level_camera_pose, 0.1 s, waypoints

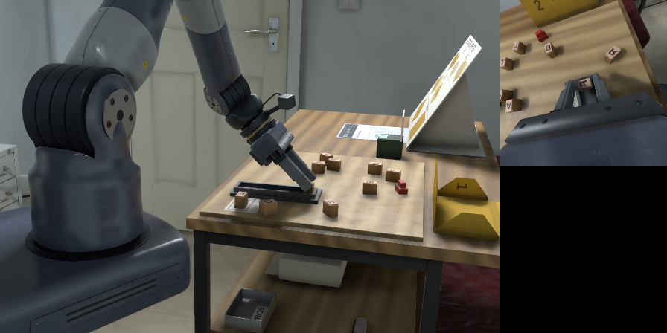R 113 357 1101, 69 71 -16, -23 0 -97, 37. Base. Camera 405, 0 29 96, 100 -2 0
R528589525569571484477500403037 B500500500

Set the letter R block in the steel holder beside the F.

R528583523571569489483502402037
